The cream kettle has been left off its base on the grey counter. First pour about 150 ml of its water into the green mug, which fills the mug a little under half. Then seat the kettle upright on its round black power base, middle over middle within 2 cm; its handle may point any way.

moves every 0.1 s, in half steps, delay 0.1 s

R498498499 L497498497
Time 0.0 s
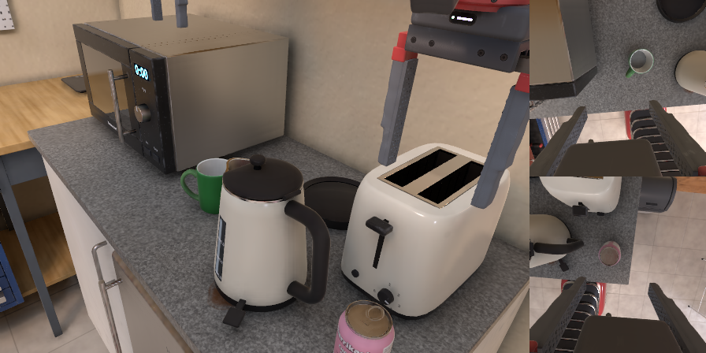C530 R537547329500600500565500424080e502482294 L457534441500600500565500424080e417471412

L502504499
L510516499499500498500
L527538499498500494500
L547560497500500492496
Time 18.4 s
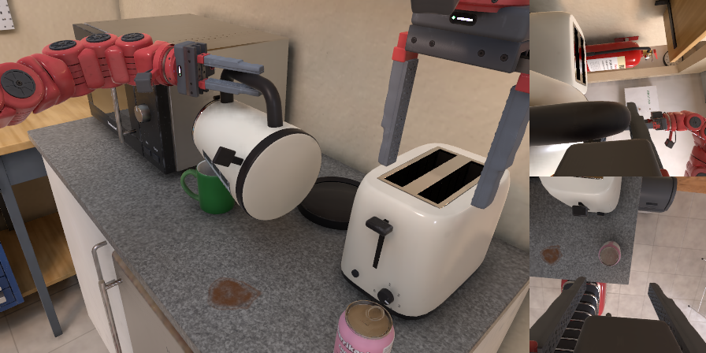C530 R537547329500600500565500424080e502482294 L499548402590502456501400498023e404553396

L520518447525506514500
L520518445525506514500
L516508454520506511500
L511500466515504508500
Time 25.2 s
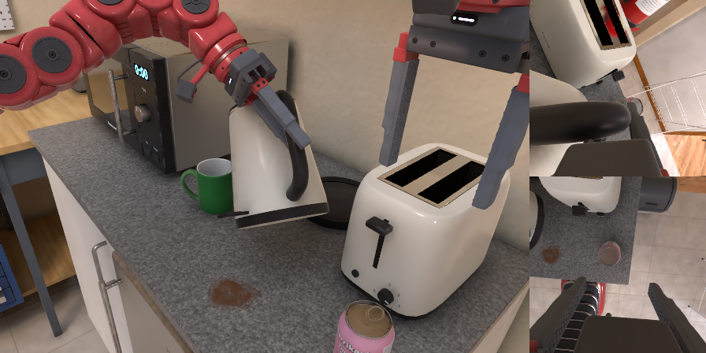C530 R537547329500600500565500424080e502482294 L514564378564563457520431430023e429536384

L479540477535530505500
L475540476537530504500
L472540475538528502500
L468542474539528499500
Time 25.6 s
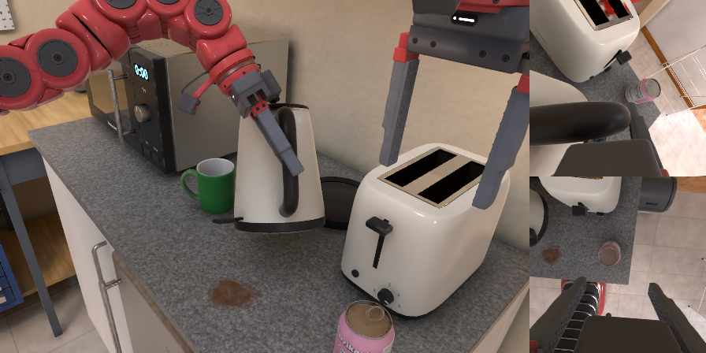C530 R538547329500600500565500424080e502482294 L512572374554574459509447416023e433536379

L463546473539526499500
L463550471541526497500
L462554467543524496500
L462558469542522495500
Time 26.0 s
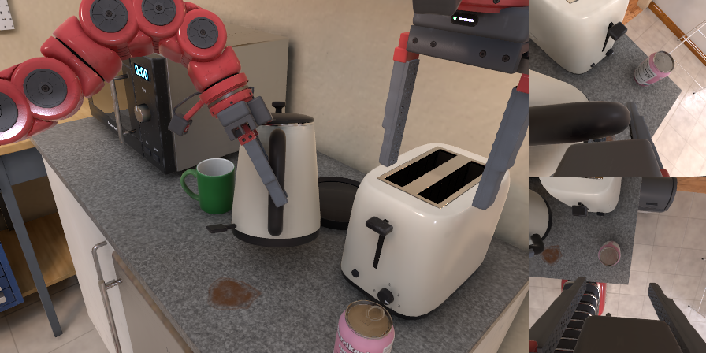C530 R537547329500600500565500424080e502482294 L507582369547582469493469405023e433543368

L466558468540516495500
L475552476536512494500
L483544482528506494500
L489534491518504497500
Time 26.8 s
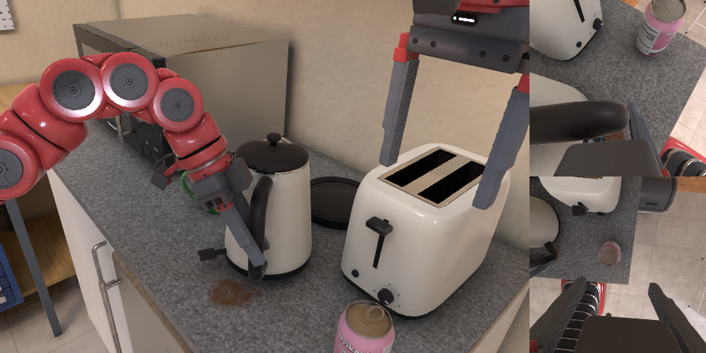C530 R538547329500600500565500424080e502482294 L501600362547587485480493402024e426557352

L496504499
L496502499
L494502502
hold
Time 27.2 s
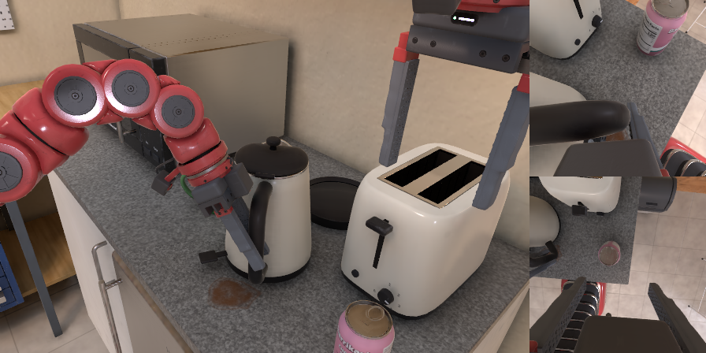C530 R537547329500600500565500424080e502482294 L501601361547587485480494402023e426558352

hold
hold
L496492501501500498500
hold
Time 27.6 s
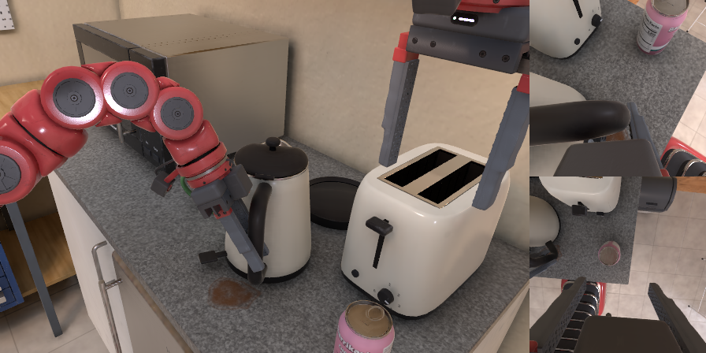C530 R537547329500600500565500424080e502482294 L500602361547587485480494402023e426558352

hold
hold
L496492499
hold
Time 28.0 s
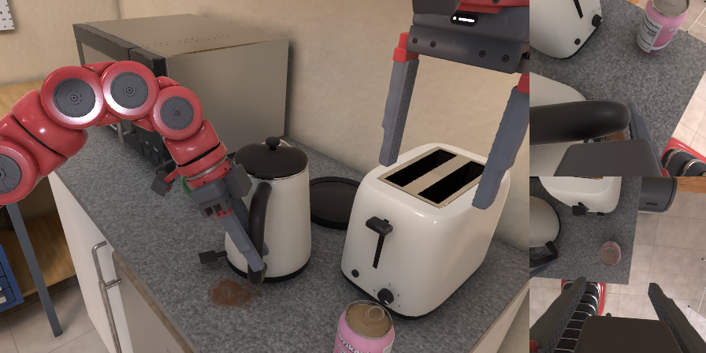C530 R537547329500600500565500424080e502482294 L500602361547587485480494402023e425558352

hold
hold
L496498499500500500530
hold
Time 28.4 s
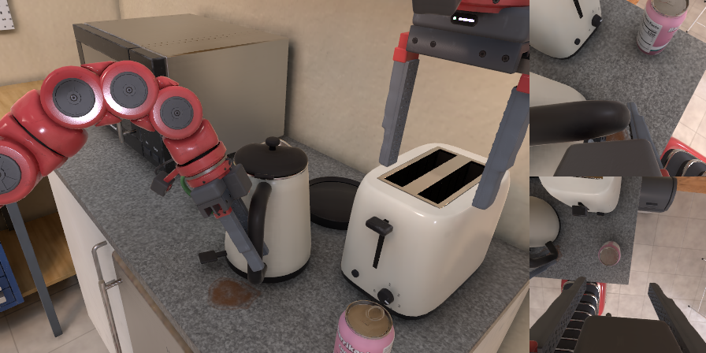C530 R538547329500600500565500424080e502482294 L500602361547587484480494402023e425558352

hold
L496498501
hold
hold
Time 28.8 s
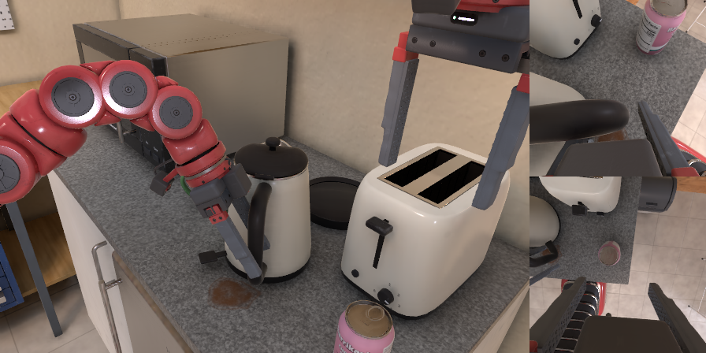C530 R537547329500600500565500424080e502482294 L500601361547587484479494402053e425558352

L494498502
L485500500
L471504500499498502500
L449506495502490506500
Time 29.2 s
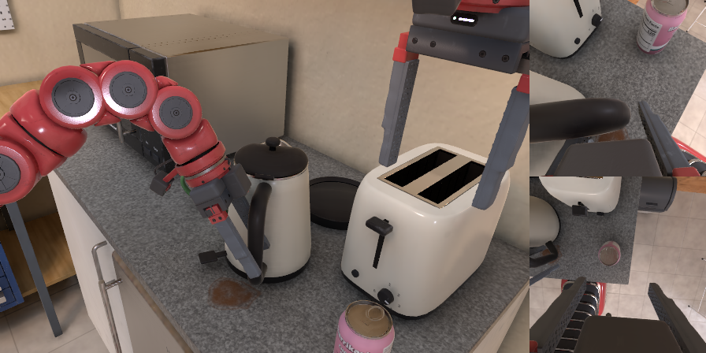C530 R537547329500600500565500424080e502482294 L500602361547587485480494402053e425559352

L435506489504480507500
L439502482508468508500
L450500477511460509500
L465500472509456510500
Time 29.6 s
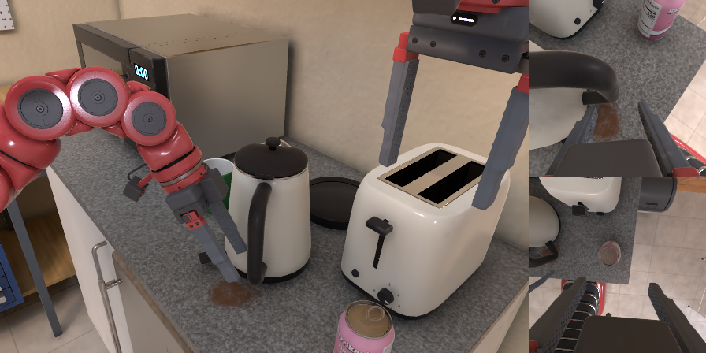C530 R537547329500600500565500424080e502482294 L491603360546589491490495401053e419562346

L475502472508454508500
L487498475508452506500
L493498475505452505500
L499496475504452501500
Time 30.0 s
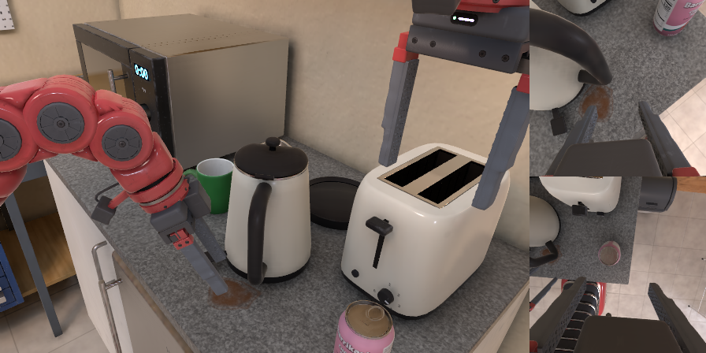C530 R537547329500600500565500424080e502482294 L486603356542591505513500401053e417563334

L502494477506452498500
L507492479507452494500
L507492481508454492500
L510494485509454489500
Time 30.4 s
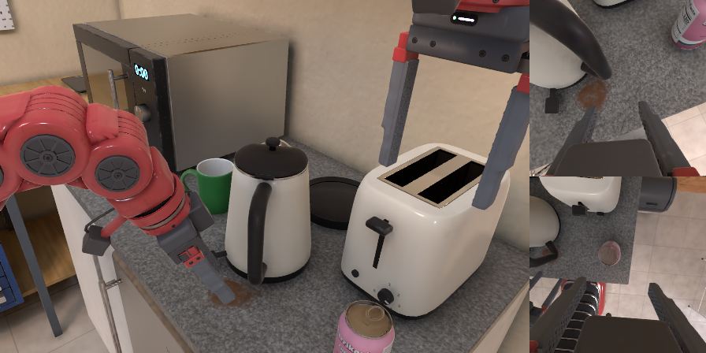C530 R537547329500600500565500424080e502482294 L487603351537590522544503410053e419562324

L511494487511456489500
L514490490515456486500
L515488494517458485500
L513488496519458484500
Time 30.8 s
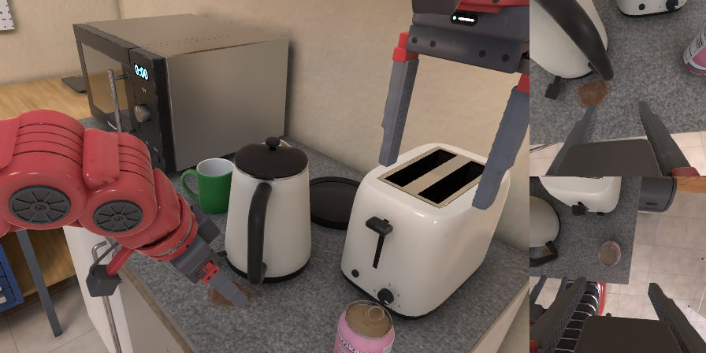C530 R537547329500600500565500424080e502482294 L489602349535586537567505426053e420562316

L514486498518458483500
L515486500520460482500
L516486504520462482500
L515486508522462483500
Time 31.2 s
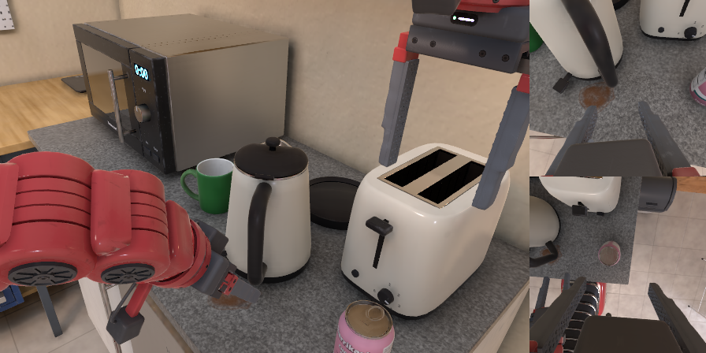C530 R537547329500600500565500424080e502482294 L492600349531579553582505443053e423561309

L513484511522462483500
L511486516525462485500
L510484520523464487500
L506486521520470488500
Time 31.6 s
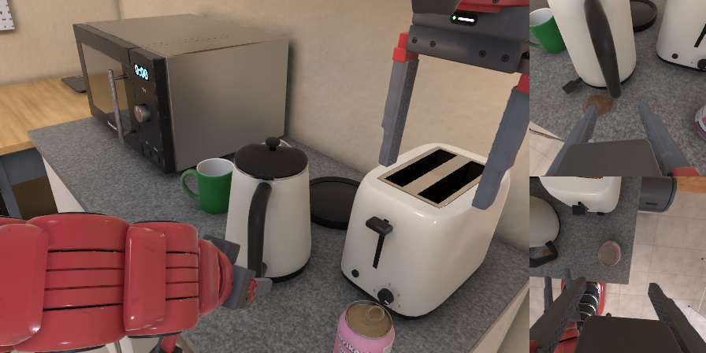C530 R537547329500600500565500424080e502482294 L495598350523566571594503467053e430559305

L501488520514478492500
hold
hold
L499494502
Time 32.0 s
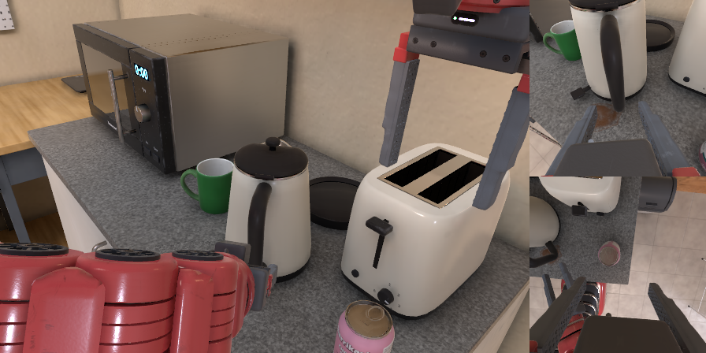C530 R537547329500600500565500424080e502482294 L496597354515558580598501481053e436556303

L498496501499500498500
hold
hold
L500502506
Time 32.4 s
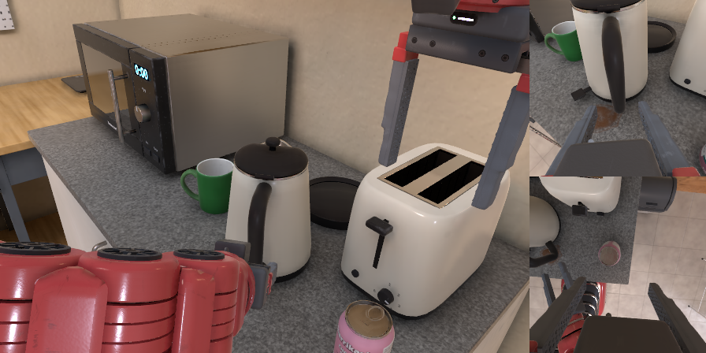C530 R537547329500600500565500424080e502482294 L496597354515557580598500482053e436556303

L501512518
L506526536
L508542550
L508550558500498500500
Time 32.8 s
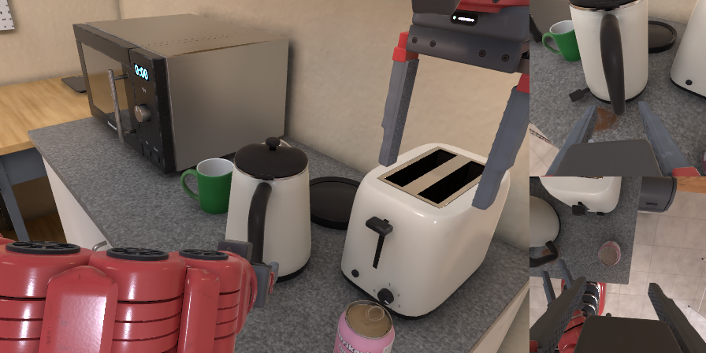C530 R537547329500600500565500424080e502482294 L497599357515557581598500482053e437557305

L509552562
L508546558499500498500
L504544553
L503532541
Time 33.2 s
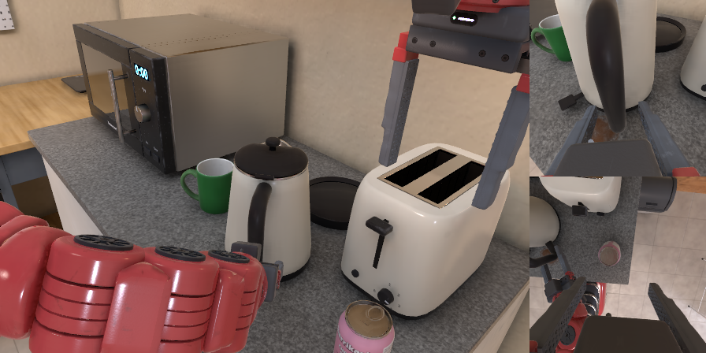C530 R537547329500600500565500424080e502482294 L499608367514557581599500483053e441558312

L499522527
L500510515
hold
hold
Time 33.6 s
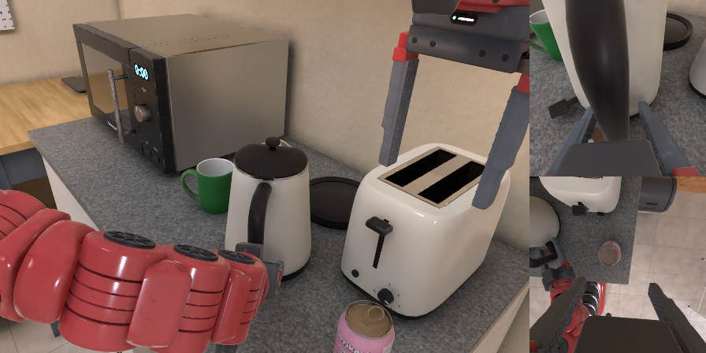C530 R537547329500600500565500424080e502482294 L500613372514557581598500483053e442558316

L496498501500500500460
L496498501500500500460
L498496501500500500460
L498496501500500500460
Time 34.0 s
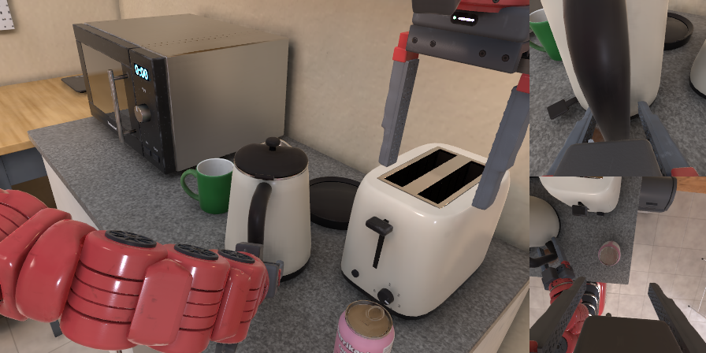C530 R537547329500600500565500424080e502482294 L500613373514557581598500482044e442558317

L498496501500500500470
hold
hold
hold
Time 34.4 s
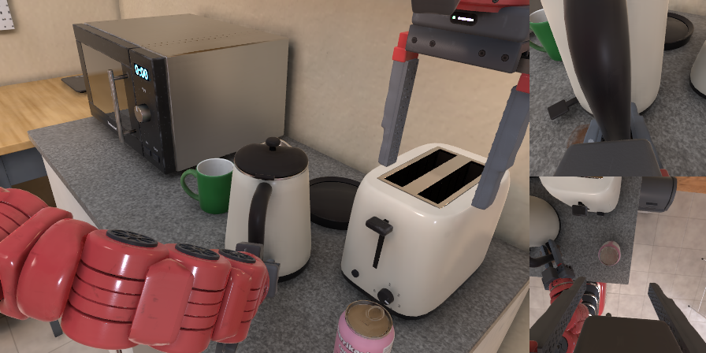C530 R537547329500600500565500424080e502482294 L500613373514557581598500483023e442558317

hold
L498494501
L498488501
L498478501
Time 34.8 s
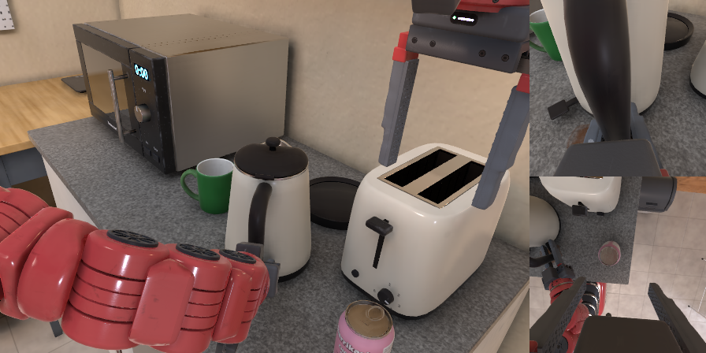C530 R537547329500600500565500424080e502482294 L500613373514557581598500483023e443558317

L498464501
L498452499
L495450497
L495450497
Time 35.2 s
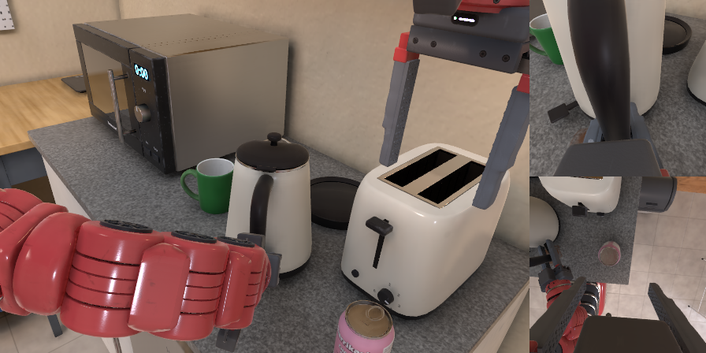C530 R538547329500600500565500424080e502482294 L500609373514558580598500482023e441558317

L495456497
L498468499
hold
hold
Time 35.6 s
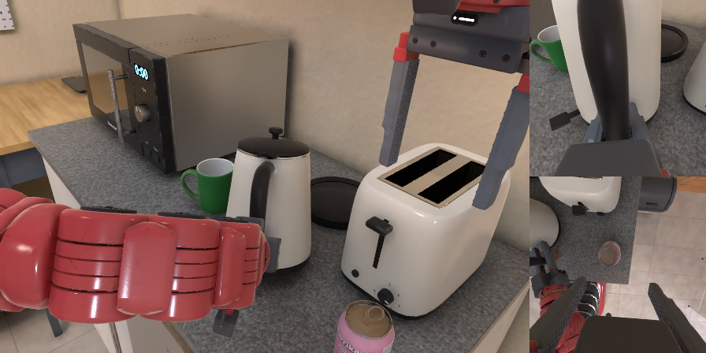C530 R537547329500600500565500424080e502482294 L500602373514558580598500482023e440558316

hold
hold
hold
hold
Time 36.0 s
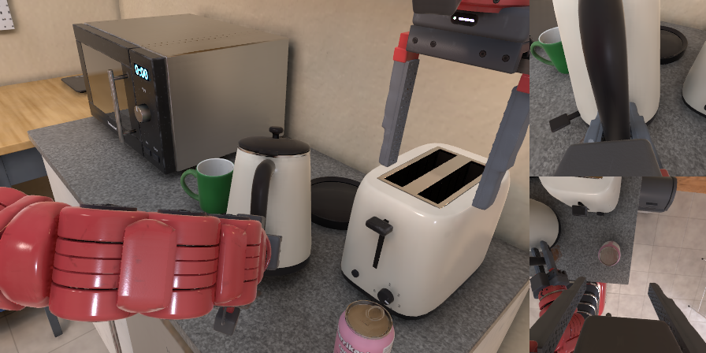C530 R537547329500600500565500424080e502482294 L500602373514558581598500482023e440557316

hold
hold
L497502497
L495508491
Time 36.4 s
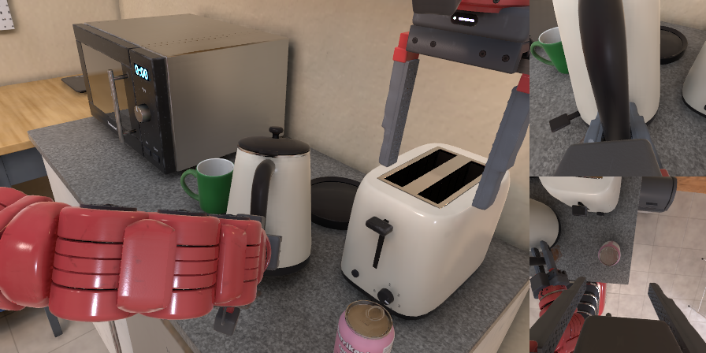C530 R537547329500600500565500424080e502482294 L500602373514557581598500482023e440557316

L496520485
L495528481
L494534479
L493536481
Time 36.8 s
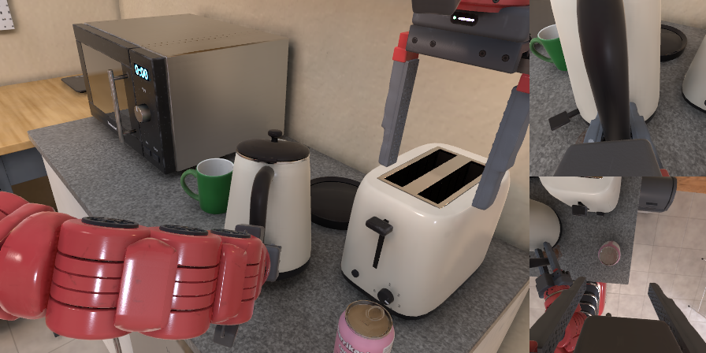C530 R537547329500600500565500424080e502482294 L500605371515556582598500483023e441558315

L491532484
L492526488
L493520490
L496514493496500499530
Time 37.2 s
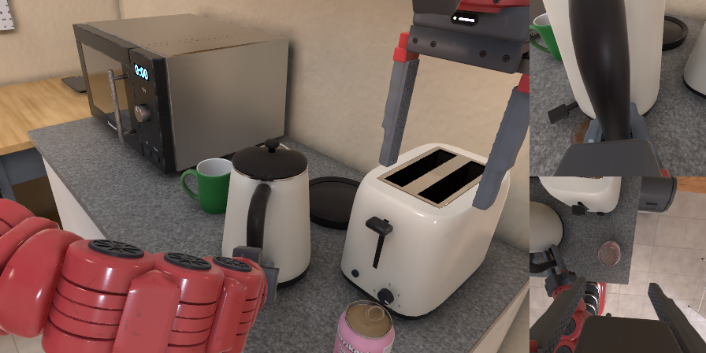C530 R537547329500600500565500424080e502482294 L499611368515556582598500482023e441558313

hold
L498502499
hold
hold
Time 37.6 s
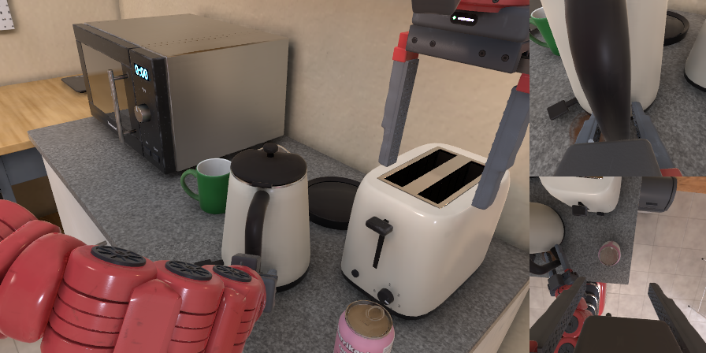C530 R537547329500600500565500424080e502482294 L499613367515557581598500482043e441558313

L498498499500500500500
L498496499
L496486495
L495476489496500501500
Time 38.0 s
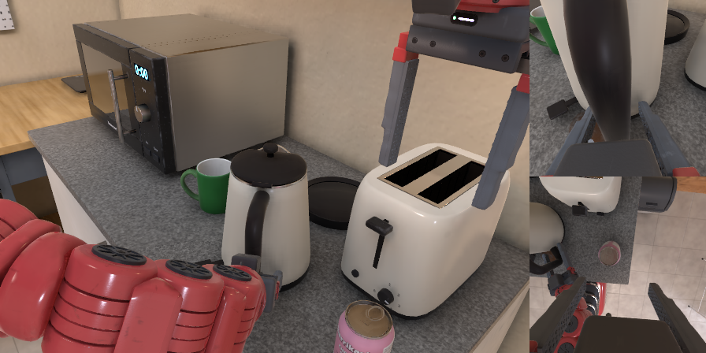C530 R537547329500600500565500424080e502482294 L499613367515557581598500482053e441558313

L496464487488500501500
L495458489480498503500
L495454495476498504500
L498450501476500504500
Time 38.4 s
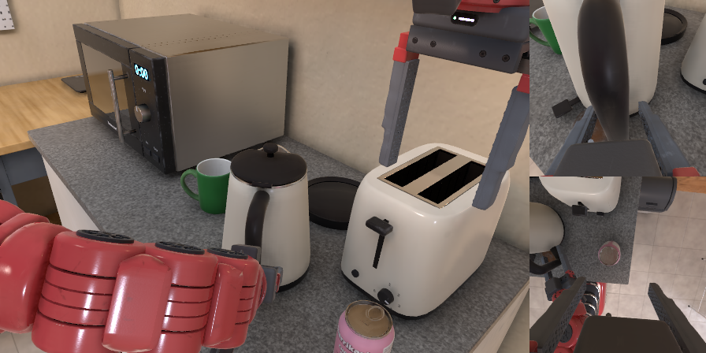C530 R537547329500600500565500424080e502482294 L499608365514562577598499483053e440558313

L499452504482500503500
L500460508488500501500
L498474507494498502500
hold
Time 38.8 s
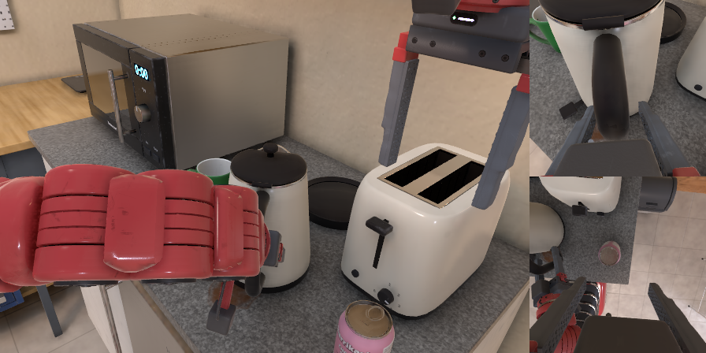C530 R537547329500600500565500424080e502482294 L499601365513571569598499482053e440554316

hold
hold
hold
L497502505
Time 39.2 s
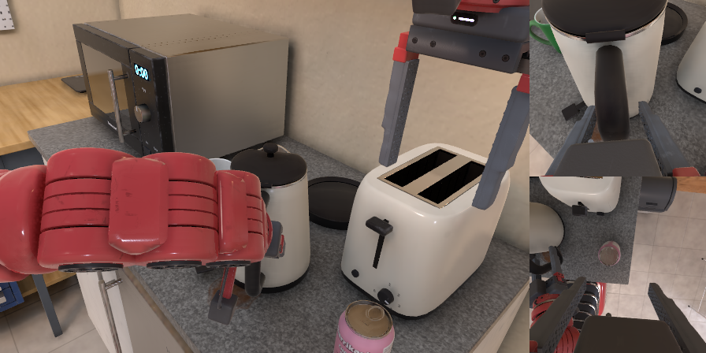C530 R537547329500600500565500424080e502482294 L499599366512572569599500483053e441553317

L498506509
L498510515
L498512517
L498510517
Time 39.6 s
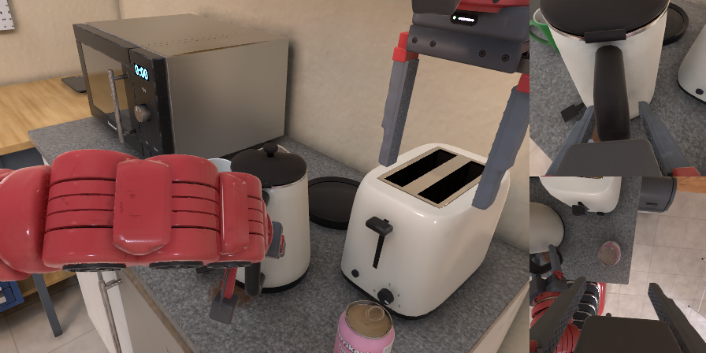C530 R537547329500600500565500424080e502482294 L499600367512572569599500484053e441553318

L498506515
L498502509
hold
hold
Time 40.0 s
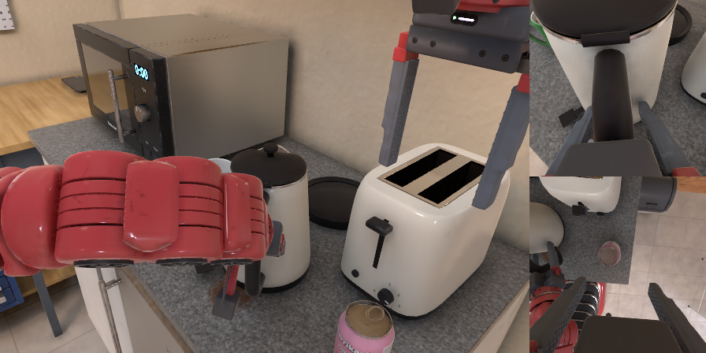C530 R537547329500600500565500424080e502482294 L499602370512572569599500484053e442554319

L498498501500500500460
L498498501500500500460
L496498501500500500460
L497498503500500500467
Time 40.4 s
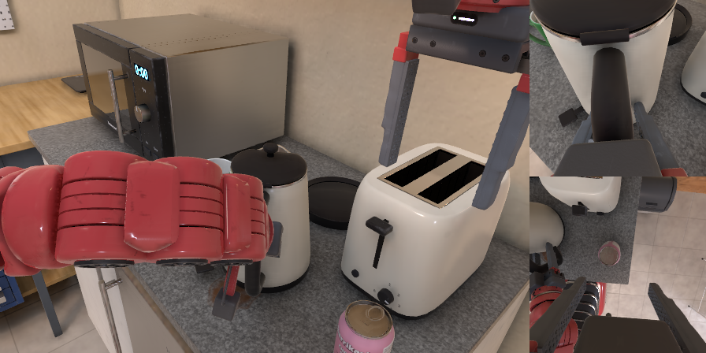C530 R537547329500600500565500424080e502482294 L499602370511572569599500484033e442554319

hold
hold
hold
hold
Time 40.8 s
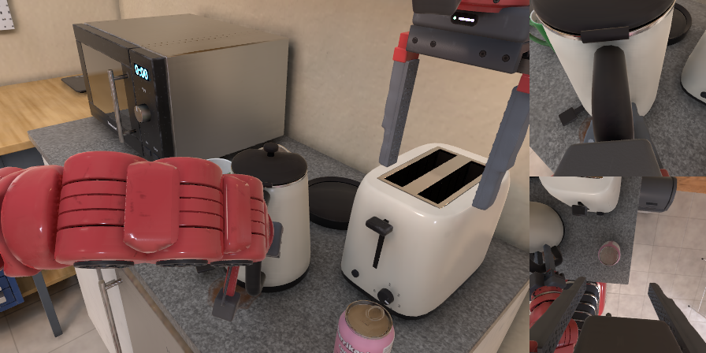C530 R537547329500600500565500424080e502482294 L499602369512572569599500483023e442554319

L497494503
L497490503
L497478503502500499500
L497462503504500499500
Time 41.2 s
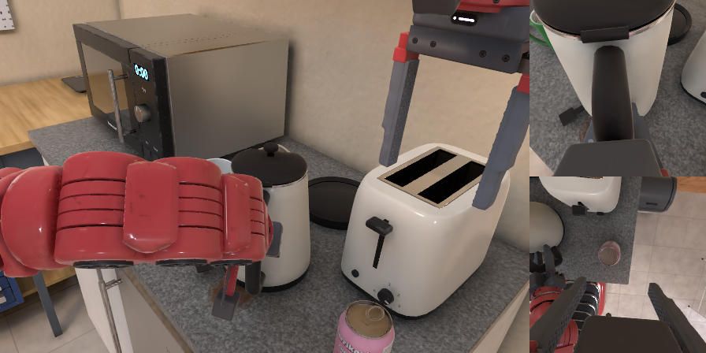C530 R537547329500600500565500424080e502482294 L499602370512572569599500483023e441554319

L499446502508500498500
L499436502512500497500
L498436499512500497500
L498444499512500497500
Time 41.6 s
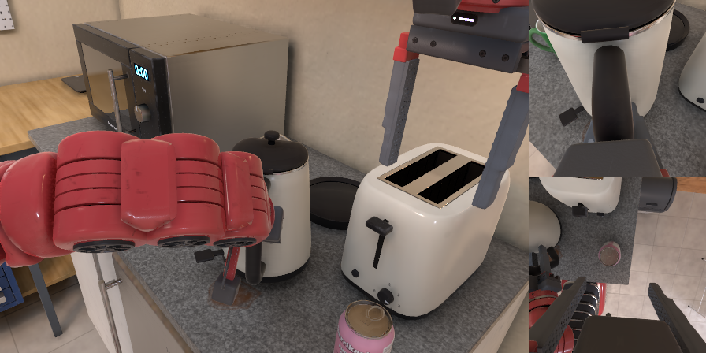C530 R538547329500600500565500424080e502482294 L499596370511572569599500483023e442552319

L498460499
hold
hold
hold
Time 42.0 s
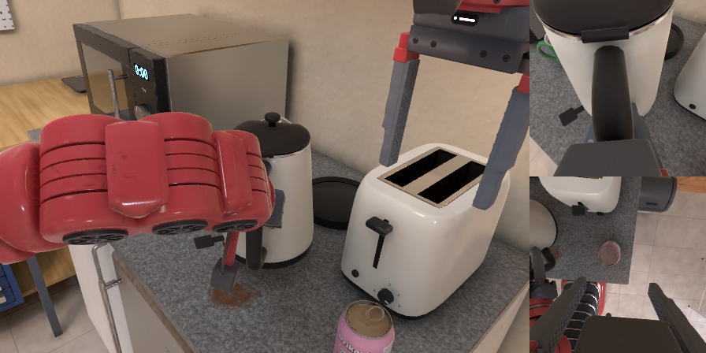C530 R538547329500600500565500424080e502482294 L500590370512570571599500483023e442550317

L501488510508502498500
L508486521508506498500
L521482544508512498500
L532480564506520498500
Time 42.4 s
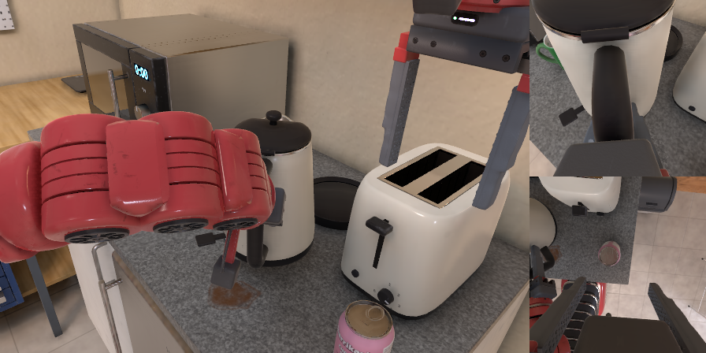C530 R538547329500600500565500424080e502482294 L500589371513569571598500482023e442550318

L540478584506526498500
L543480594504532501500
L545480595506536498500
L543482594506538498500
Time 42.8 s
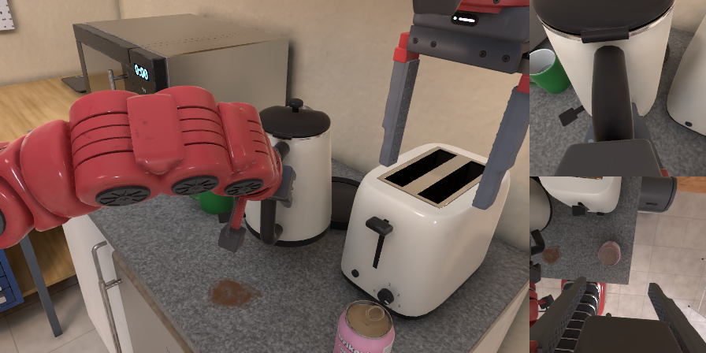C530 R538547329500600500565500424080e502482294 L507588384524569568594500467023e443551329

L541484588506538498500
L539490587504538501500
L538492585504538499500
L538494583504538499500
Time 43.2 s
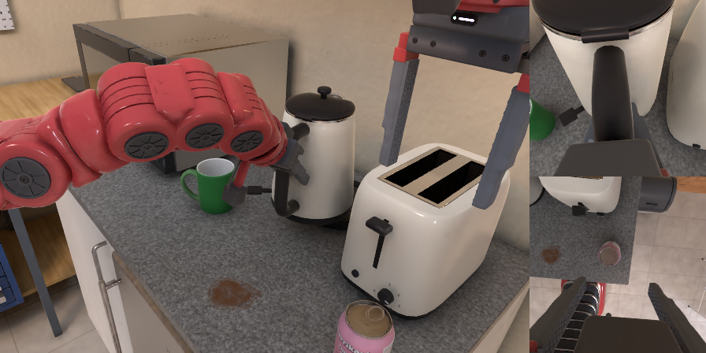C530 R538547329500600500565500424080e502482294 L516587400539570560584501445023e442550344

L536494579503536497500
L535496575503536497500
L530502564503532497500
L525500553503526497500
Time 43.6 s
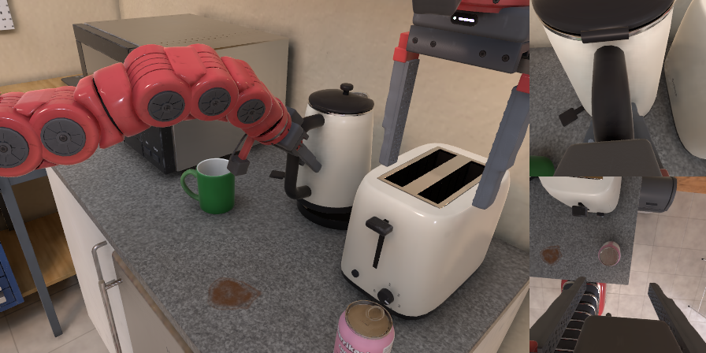C530 R538547329500600500565500424080e502482294 L523589414551571549568501427023e442547361

L516498537505518495500
L506498523503510495500
L503490512
L499488502503502495500
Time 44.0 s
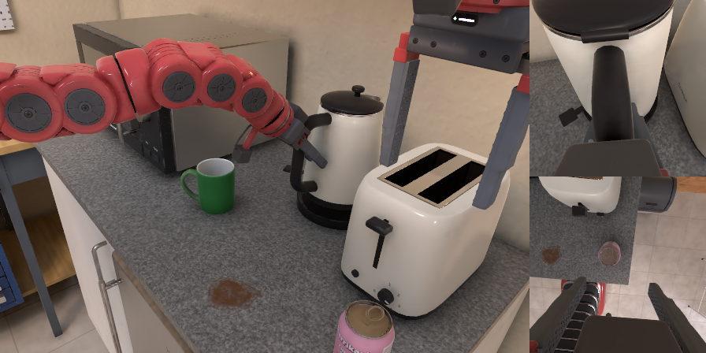C530 R538547329500600500565500424080e502482294 L527592422557571542558501419023e442544371

L498490499
hold
L498490499502500493500
hold
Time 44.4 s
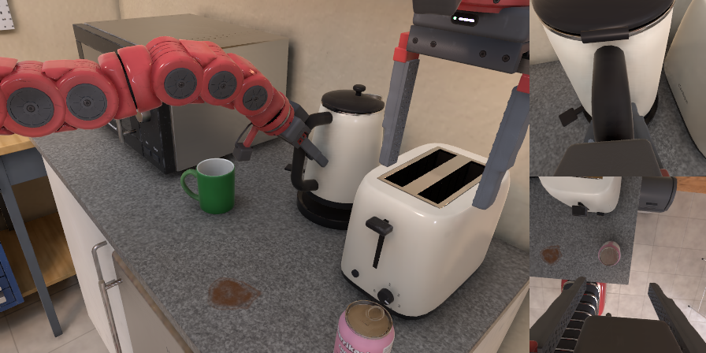C530 R538547329500600500565500424080e502482294 L527591423557571541558501418023e443543372

hold
L496492499
L498496499
L498500499
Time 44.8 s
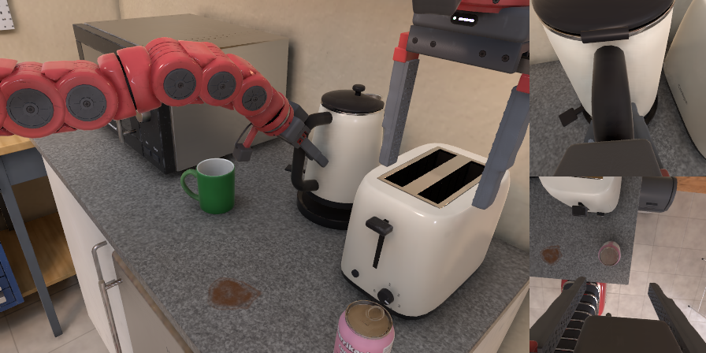C530 R538547329500600500565500424080e502482294 L527591423558571541558500418023e442543372

L498502499501500496500
L496502499
L496502499501500496500
L496502499
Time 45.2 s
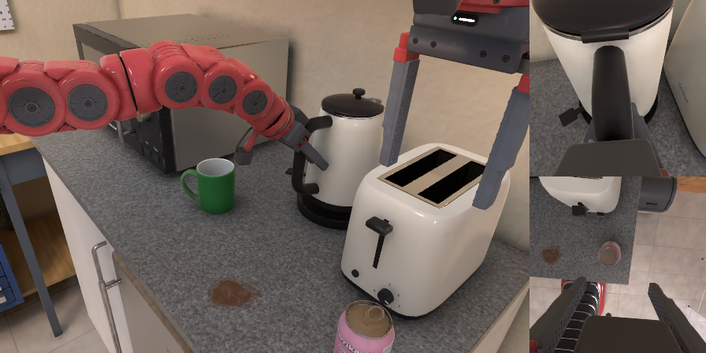C530 R538547329500600500565500424080e502482294 L528594422558571540557500418023e442543372

L496504499
L494504500
L493506498
L495506497
